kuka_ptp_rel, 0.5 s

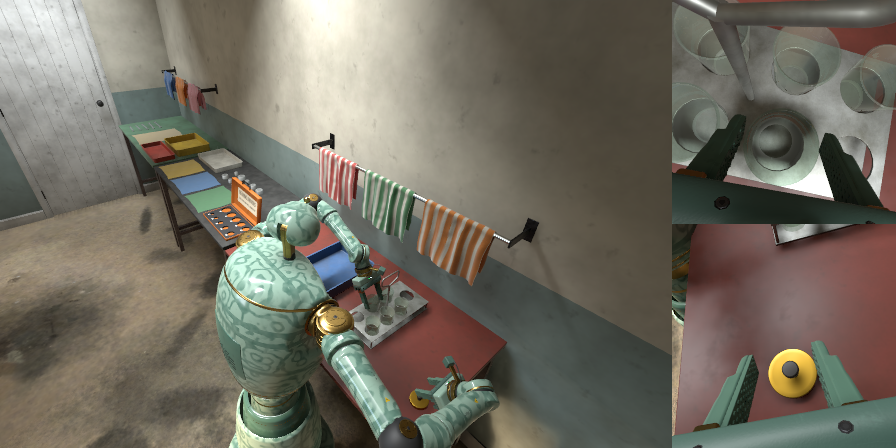R joints 101 108 -104 105 -78 97 -132, 304 -439 89, 0 71 -71, 100 0 0, 50. L joints 115 14 -114 107 106 -44 13, 434 -76 81, 1 -49 -87, -100 -4 0, 68. Torso joints 242. Base. Camera -307 -724 1084, 53 64 -55, 78 -63 2

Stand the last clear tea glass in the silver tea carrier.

L: PTP_REL {A1 3.16, A2 3.10, A3 1.92, A4 2.49, A5 4.50, A6 -2.64, A7 -0.86}
L: GRIP(72.2)
